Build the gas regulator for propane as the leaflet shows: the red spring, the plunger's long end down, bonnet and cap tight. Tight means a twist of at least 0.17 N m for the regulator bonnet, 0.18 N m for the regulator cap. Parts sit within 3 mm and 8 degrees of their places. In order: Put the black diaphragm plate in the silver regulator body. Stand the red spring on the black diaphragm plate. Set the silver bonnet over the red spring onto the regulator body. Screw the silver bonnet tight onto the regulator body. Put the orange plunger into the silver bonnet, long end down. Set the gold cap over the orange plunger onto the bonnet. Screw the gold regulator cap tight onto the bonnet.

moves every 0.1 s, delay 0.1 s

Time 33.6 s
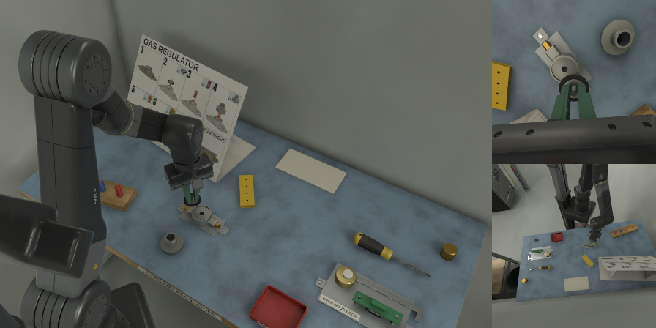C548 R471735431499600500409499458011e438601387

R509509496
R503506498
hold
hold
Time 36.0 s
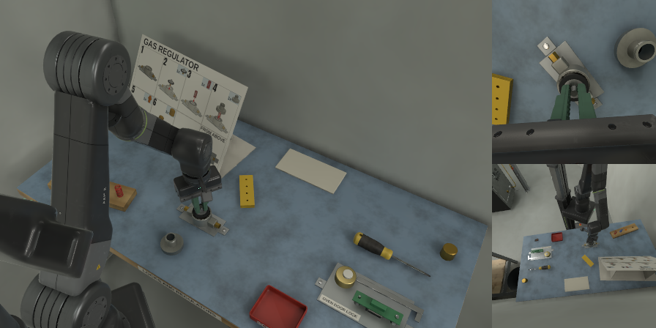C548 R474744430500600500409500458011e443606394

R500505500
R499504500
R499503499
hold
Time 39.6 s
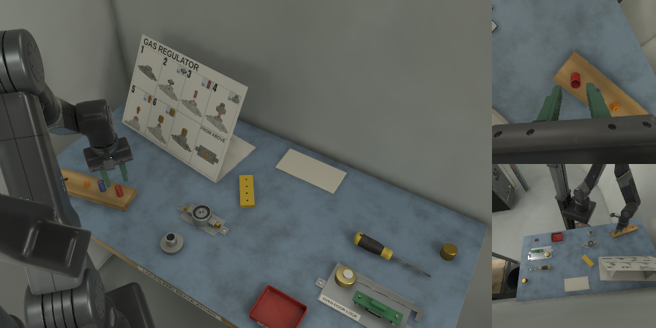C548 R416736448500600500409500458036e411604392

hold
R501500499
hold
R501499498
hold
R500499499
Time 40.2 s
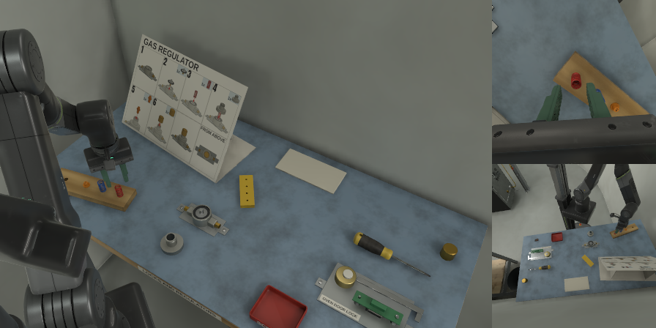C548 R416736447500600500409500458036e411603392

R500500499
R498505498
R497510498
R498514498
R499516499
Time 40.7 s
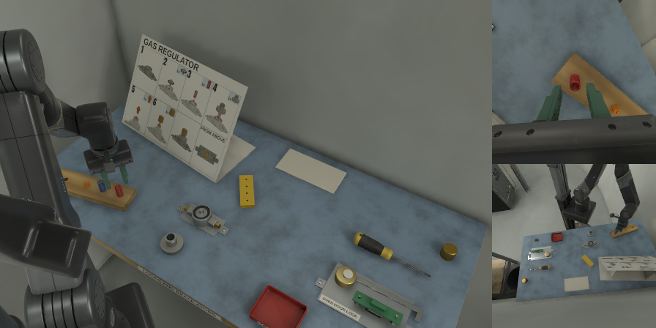C548 R416739447500600500409500458036e411604394

R500512499
R500508499500500500464
R500504499
R500502499
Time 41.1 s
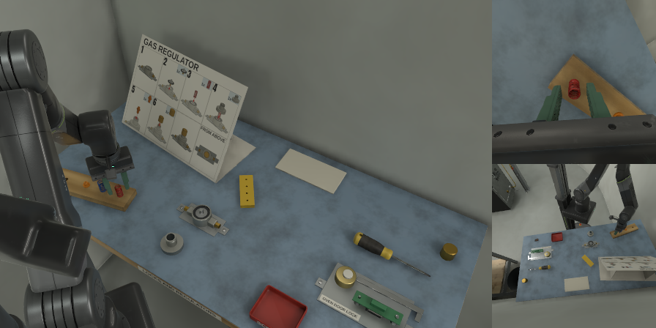C548 R416744447500600500409500458036e410607398

hold
hold
hold
hold
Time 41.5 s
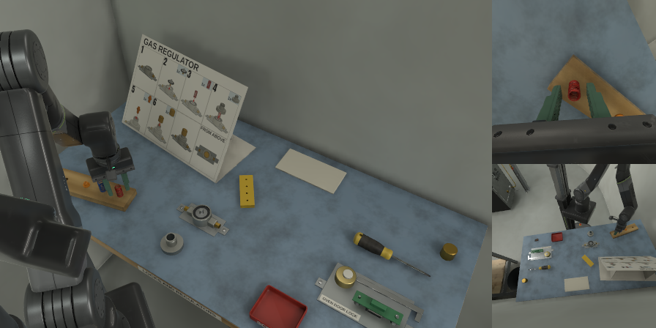C548 R416745447500600500409500458036e409608399

hold
hold
R500492499
R502485498
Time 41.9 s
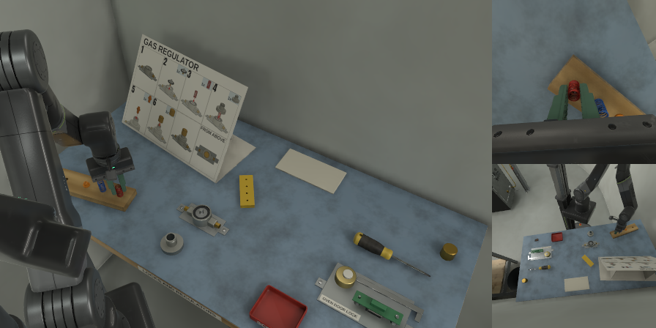C548 R416745447500600500409500458017e409608399

R513481495
R525481491
R537484488
R546489486
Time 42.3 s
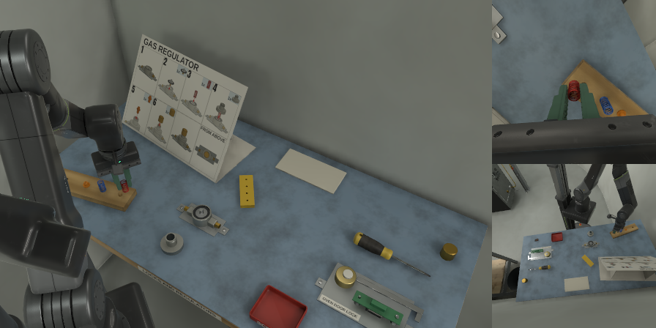C548 R423737445499600500409499458017e414603393

R550493485
R550495484
R549497484
R549499484
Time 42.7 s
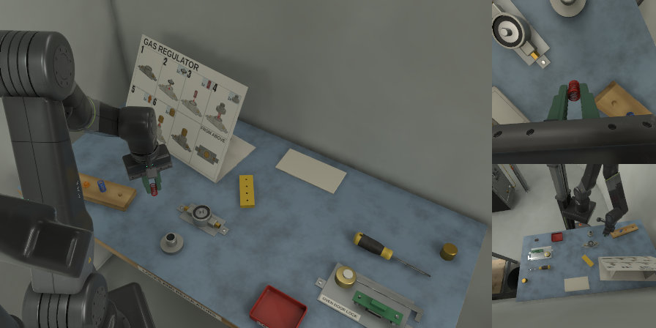C548 R445734439499600500409499458017e424601388

R550501484
R548502484
R541504487
R532505490
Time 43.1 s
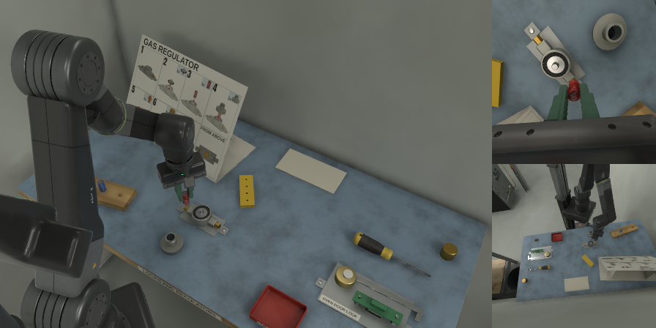C548 R467735432499600500409499458017e435601387

R520507493
R509508496
hold
hold
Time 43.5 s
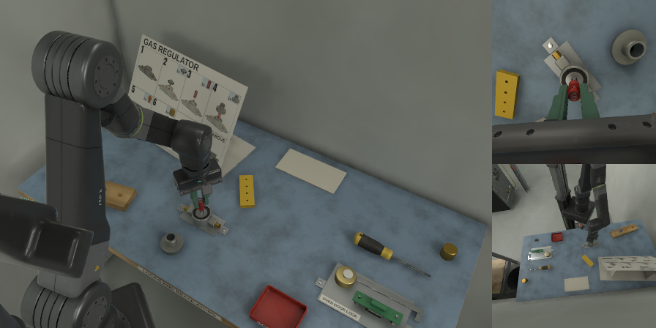C548 R475738430500600500409500458017e441603389

hold
hold
R499500500
hold
hold
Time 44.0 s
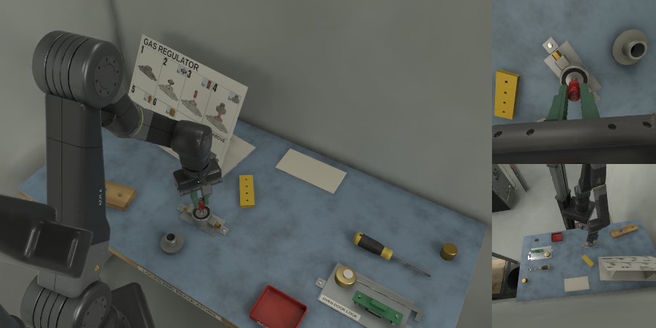C548 R475738430500600500409500458017e441603389

hold
R499500499
R499502499
R499503499
R499504499
R499504499
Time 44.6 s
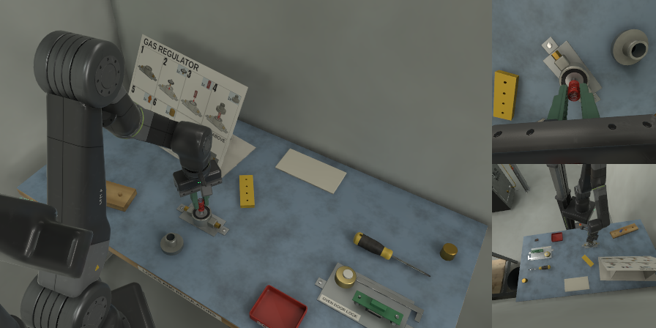C548 R474739430500600500409500458017e441604390

R500505499
R500505499
R499504499
R499502499
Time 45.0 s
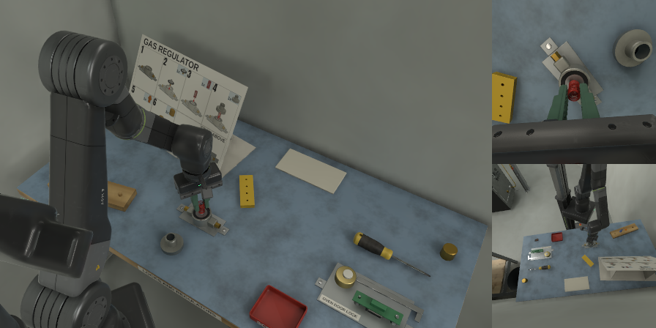C548 R475742430500600500409500458017e442605392

R499501499
R499501499
hold
hold
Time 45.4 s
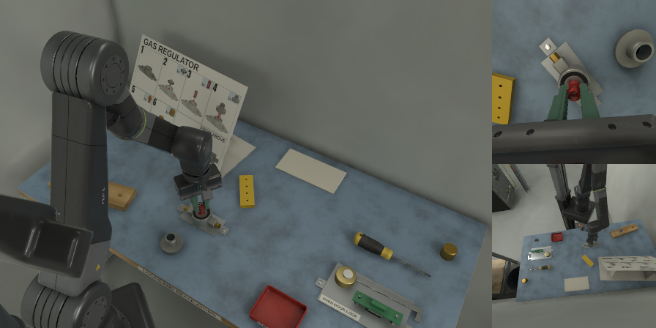C548 R474743430500600500409500458017e442605393

hold
R500499500500500500513
hold
hold
R499500499
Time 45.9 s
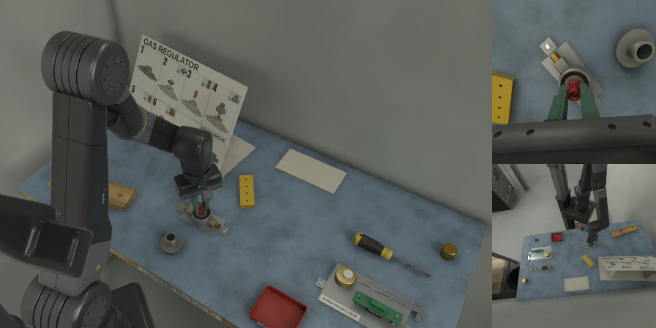C548 R474743430500600500409500458017e443605393

hold
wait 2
R499491499
R499482498501499500540
R494478493501495500540
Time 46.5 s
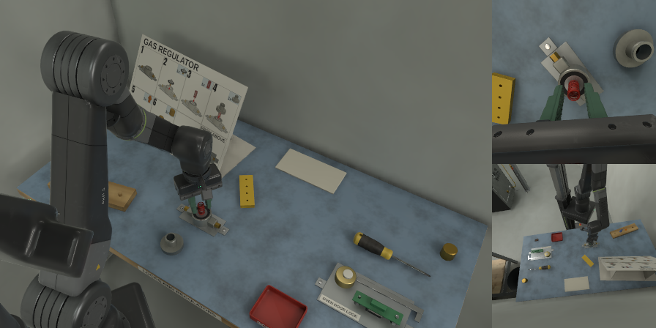C548 R474741430500600500409500458030e442605392

R488480486500490500540
R480488478499486500540
R475496473500483500532
R473502471500481500500
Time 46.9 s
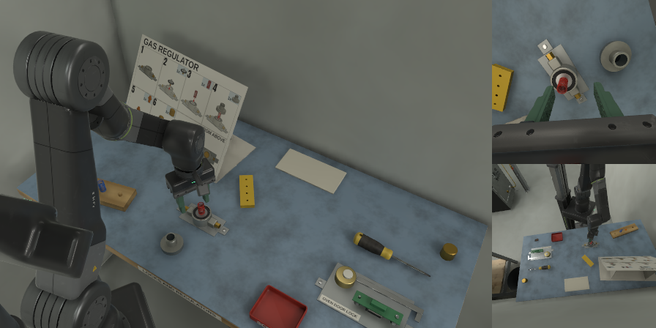C548 R471734426500600500414500448056e437599382

R474507472500480500500
R478510476500481500500
R483512481500482500500
R490511489500484501500
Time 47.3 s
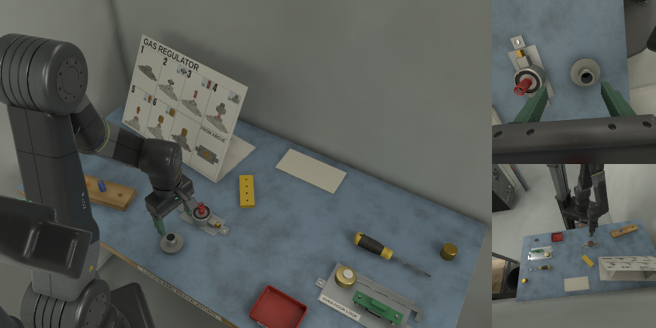C548 R459736412500600500436500424078e432596377

R495509495500488501500
R498506497500494500500
hold
hold
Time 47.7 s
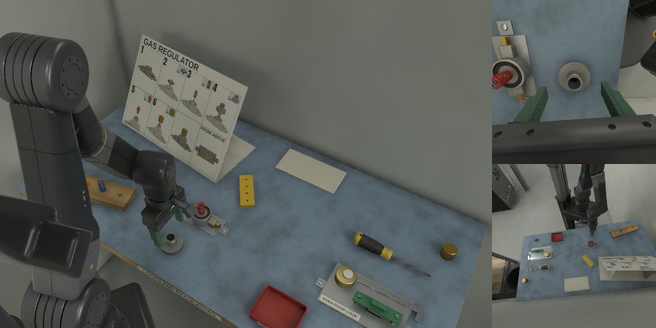C548 R456740409500600500451500413078e432597380

R500499500500500500500
R500501500
R500508500
R499516500
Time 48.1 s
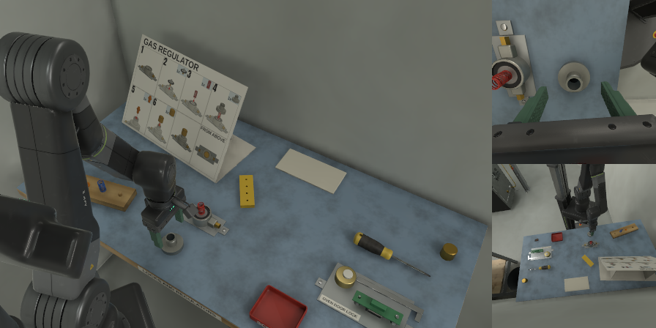C548 R456741409500600500451500413078e432598380

R499524500
R499527500
R500521499
R500513499500500500460
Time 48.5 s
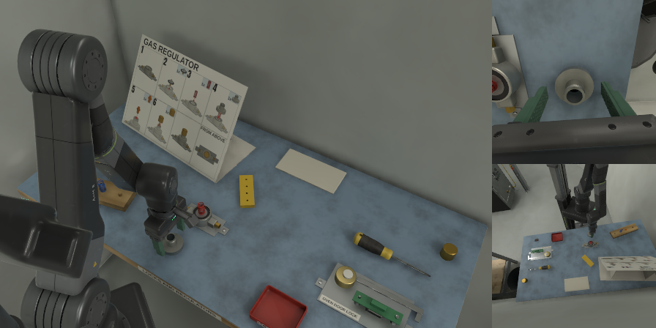C548 R456752409500600500451500413078e435603392

R499507499500500500460
R499503499500500500460
hold
R500500499500500500460
